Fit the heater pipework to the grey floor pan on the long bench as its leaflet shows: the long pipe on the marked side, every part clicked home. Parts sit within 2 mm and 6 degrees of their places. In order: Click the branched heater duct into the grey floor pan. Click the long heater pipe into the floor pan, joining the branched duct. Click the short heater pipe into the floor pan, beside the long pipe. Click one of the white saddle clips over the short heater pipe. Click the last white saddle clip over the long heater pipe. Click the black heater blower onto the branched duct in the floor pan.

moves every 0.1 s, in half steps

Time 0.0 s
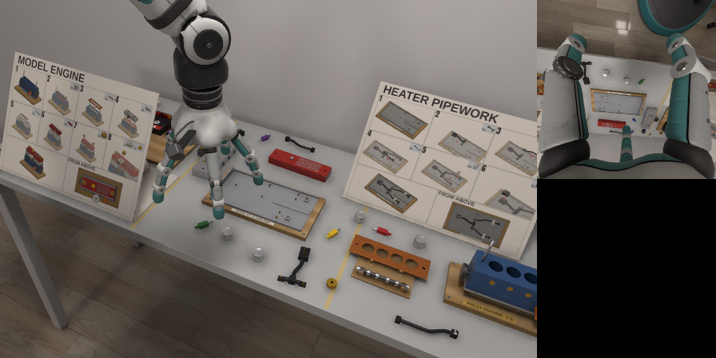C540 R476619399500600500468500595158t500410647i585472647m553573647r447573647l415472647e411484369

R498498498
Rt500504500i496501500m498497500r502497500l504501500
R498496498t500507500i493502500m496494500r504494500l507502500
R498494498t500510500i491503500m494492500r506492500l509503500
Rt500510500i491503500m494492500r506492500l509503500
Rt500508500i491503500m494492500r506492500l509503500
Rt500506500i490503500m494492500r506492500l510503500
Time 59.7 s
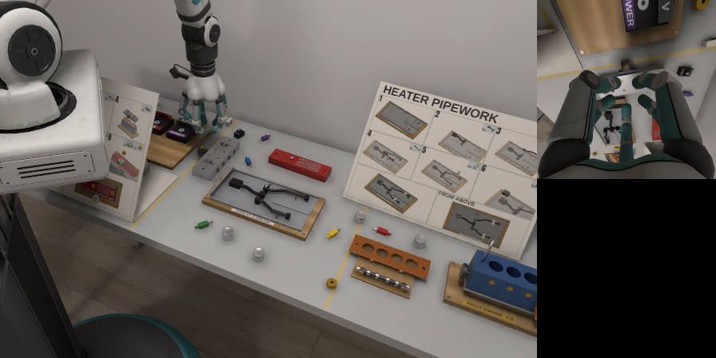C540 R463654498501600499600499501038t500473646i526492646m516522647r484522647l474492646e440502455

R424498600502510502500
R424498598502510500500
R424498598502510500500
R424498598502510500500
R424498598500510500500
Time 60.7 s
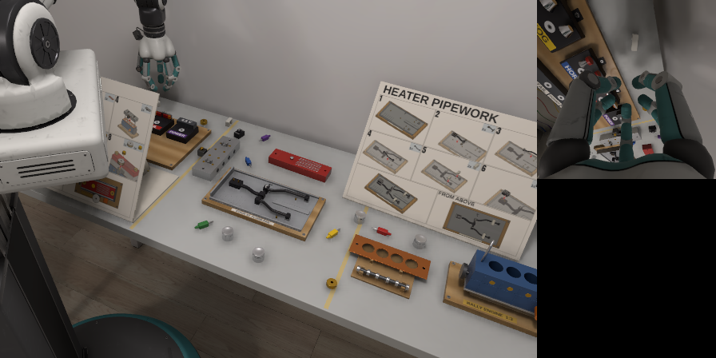C540 R423655553500600499598500483038t500473646i526492646m516522647r484522647l474492646e416523478

R458536552502508500500
R475538531502506500500
R486528516
R495514505
hold
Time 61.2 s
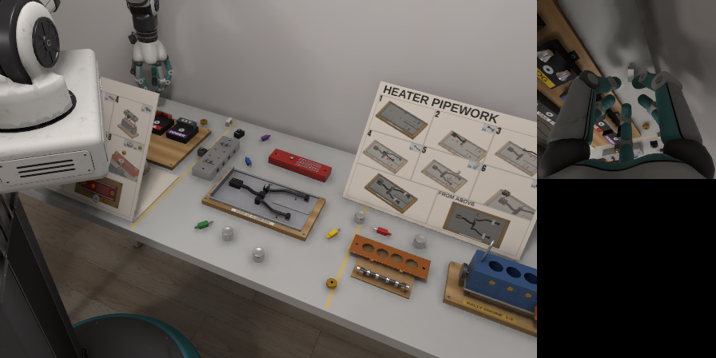C540 R416663561500600499598500478038t500473646i526492646m516522647r484522647l474492646e413535482

hold
hold
hold
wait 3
R501514506
R501532513500502500500
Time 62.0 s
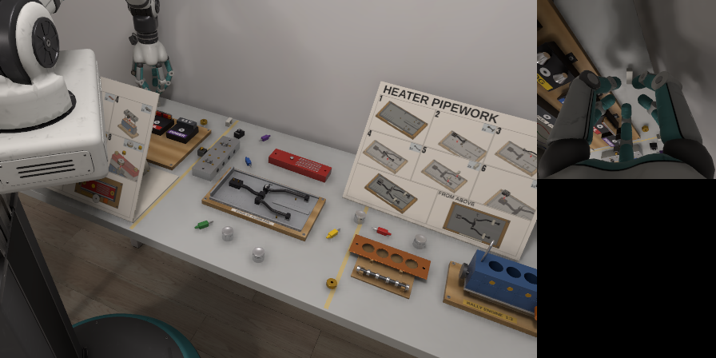C540 R416665563500600500598500478038t500473646i526492646m516522647r484522647l474492646e413537483

R502548511
R501552504
R500544498
R500528498
R500512498
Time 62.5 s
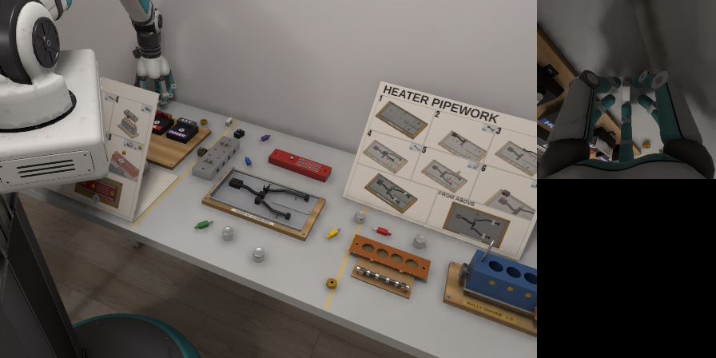C540 R417676564500600500597500478038t500473646i526492646m516522647r484522647l474492646e413548485

hold
hold
hold
hold
R498498498
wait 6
Rt500503501i498501501m498497500r503497500l503501501
Rt500506501i494502501m496494500r503495500l506502501
Rt500507500i491503500m494492500r503495500l509503500
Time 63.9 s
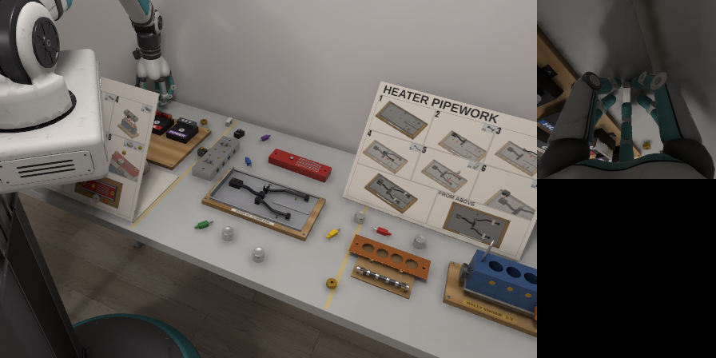C540 R417677564500600500597500478032t500476647i524492647m515520647r486519647l476492647e413548485

Rt500506500i494502500m497496500r504495500l506502500
Rt500503499i496501499m498498499r502497499l503501499
Rt500504498i495501497m498497497r504495497l504501497
Rt500505497i491502495m496495496r505493495l507502496
hold
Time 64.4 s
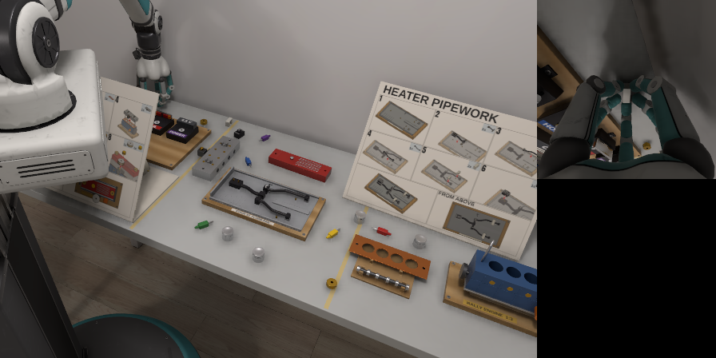C540 R417677564500600500597500478021t500481647i520495647m509513644r488516647l485495645e413548485

R498490498t500504498i493500497m499498499r504495497l502501499
R498478498t500502499i495499498m501501501r503496498l499500501
R499464496
R498456491l499500500
R496456491l500500499
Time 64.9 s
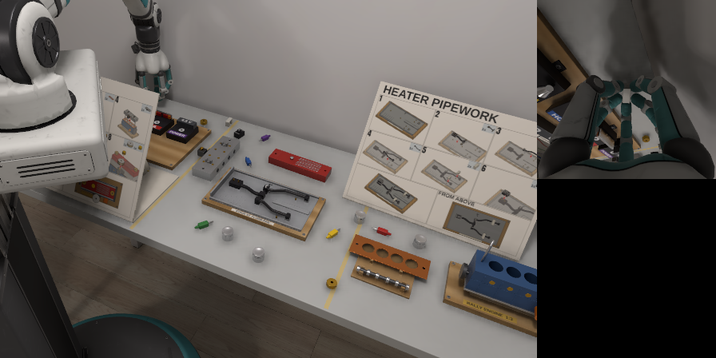C540 R416670563500600500597500478020t500480647i520495647m509512644r488516647l486495645e413543484

R496464491
R497476493
hold
R500496498
hold
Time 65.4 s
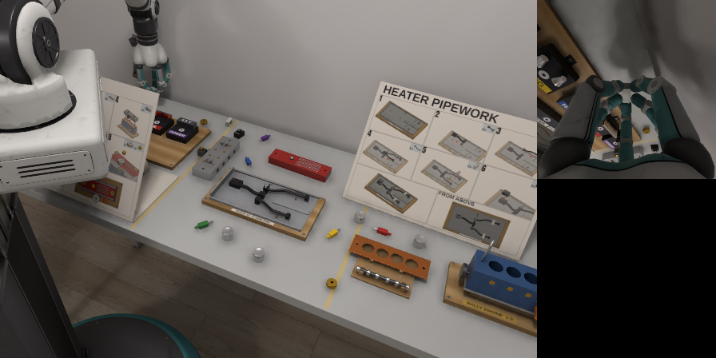C540 R416665563500600500597500478020t500480647i520495647m509512644r488516647l486495644e413538483

hold
hold
R504480491500504500500
R512462480500508500500t500503498i494498498r504497498
R526448463502512500500
R540446445500518500500
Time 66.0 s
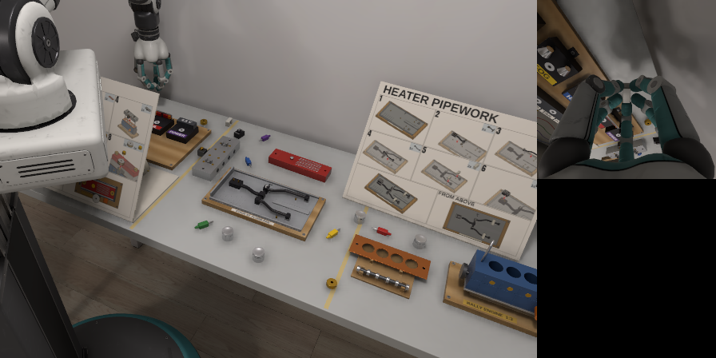C540 R419659559500600500596500473021t500480646i520494647m509512644r489516647l486495644e414530480

R557460424500522500500
R570480409498524500500
R575494399498524500500i493500497m499499500r502495498l501500500
R576498400500522500500t500504498m499499499r503495497
R575498399500522500500
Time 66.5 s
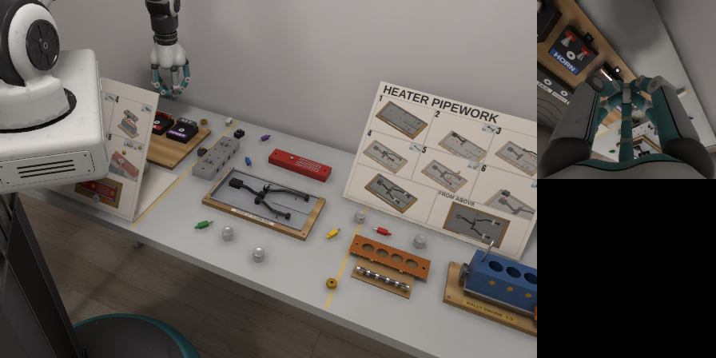C540 R437654535500600500588500453020t500480646i520494647m509512644r488516646l487495644e424513470

R575498399498522500500l501501499
R575498399498524500500i492500496r503495497
R576498400498524500500t500505498m499499499l502501499
R576498400500522500500t500504499i493500497m499500500r503496498l501500500
R576498402500522498500i494499498m500501501l500500501
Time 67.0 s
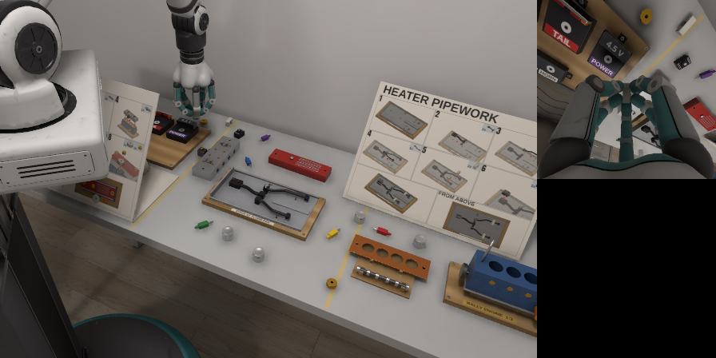C540 R457654508499600500576501435019t500480646i519494646m508511643r489516646l487496644e436504459

R575498399498524498500t500503499r502497499
R575498399498524500500r502496498l500500499
R575498399498522500500t500504498i492500497m500499499r503496497l501501499
R574498401498522498500m499498499r504495497
R574498401500522498500t500505498i491500496l502501499
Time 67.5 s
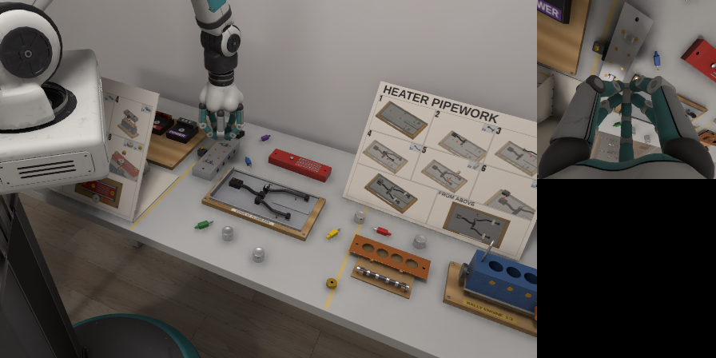C540 R476654484499600500562500421020t500481646i520494647m508512644r488516646l487496644e449500447

R575498399500522500500
R575498399498524500500
R575498399498524500500i492499496
R576498402498522498500
R574500401498522498500
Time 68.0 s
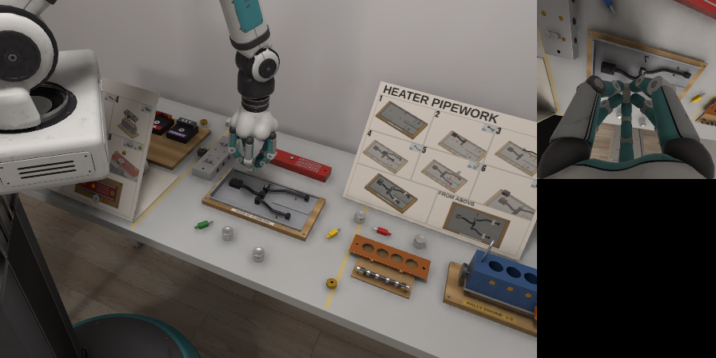C540 R498654455499600500542500409019t500481647i519494646m508511644r489516646l487496644e462499431

R569508408498522500500
R560520421500522500500
R540534447500516498500
R521542470498512498500
R509536486
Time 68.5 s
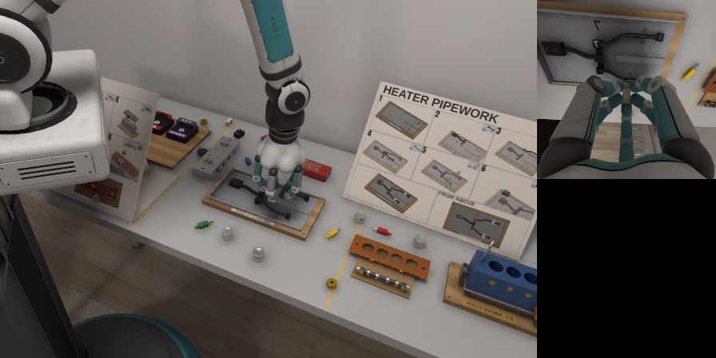C540 R511659438499600500527501404019t500481647i519494646m508511644r489516646l487496644e473505422

R504526493500502500500
R501520496500502500500
R501518496
R500516498t500505497m499498499r503495498
R498514498
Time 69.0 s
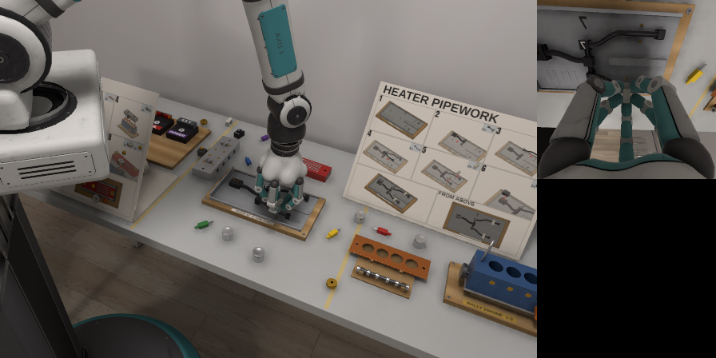C540 R512667436499600500524500403019t500481646i519494646m508511644r488516646l487496644e477510423

hold
hold
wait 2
Rt500504498i492498497
hold
hold
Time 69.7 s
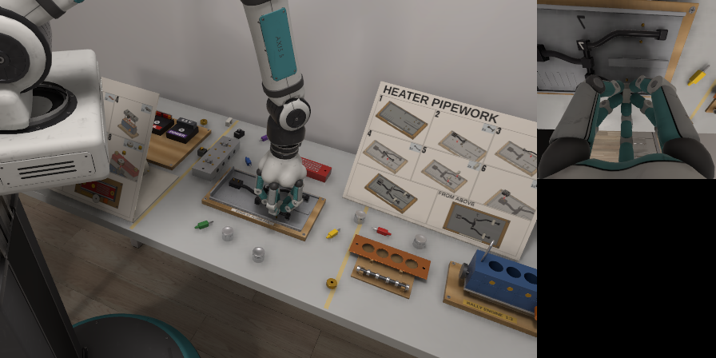C540 R512668436500600500524500403019t500481646i519494646m508511644r488516646l487496644e477511423

R500506500
R500512500
R500514500
R500510500
R498506500m498498498l502500499
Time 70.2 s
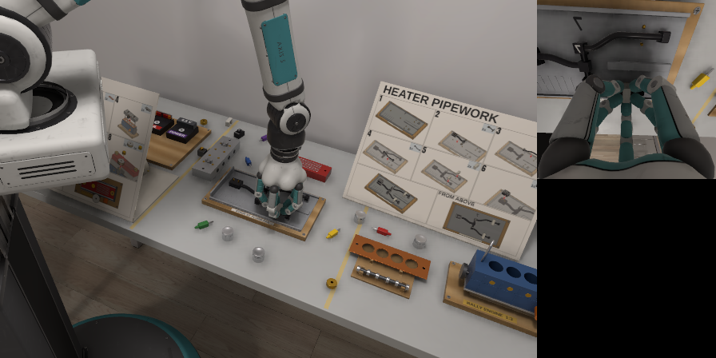C540 R512671437499600500524500403019t500481646i519494646m508511644r488516646l487496644e478513424

R498504498
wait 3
R498500498
hold
hold
Rt500502499i496499499m499499500r501498499l501500500
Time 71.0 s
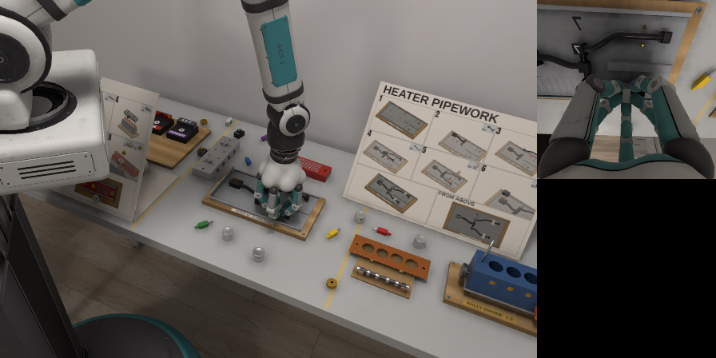C540 R512671437500600500524500403019t500481646i519494646m508511643r488515646l488495643e479513424

Rt500499500i499500500m500499500r500499500l500500501
Ri501500500m500501500r500501500l499500500
Rm501501500r500501500
Rt500499500m501501500r499501500l498499500
Ri501499499m501502500r499501500l497499500
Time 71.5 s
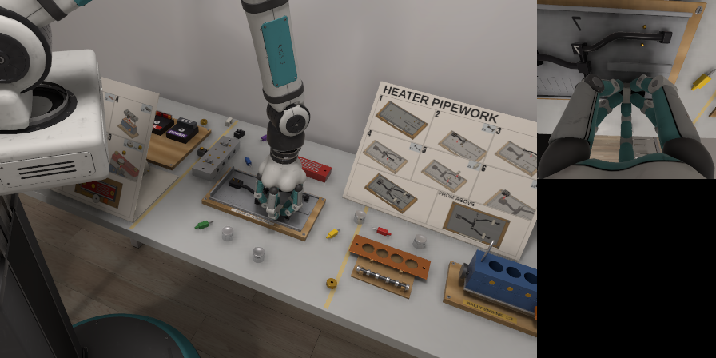C540 R512671437500600500524500403021t500479646i521494647m508511643r488517647l487495643e479513424

R498500498t500496500i504498500m503505501r497504500l494498501
Ri505498500m504505501r498503500l494498501
Ri503499500m504505501l494498501
Ri500499500m503505501
Ri499500500l496499502
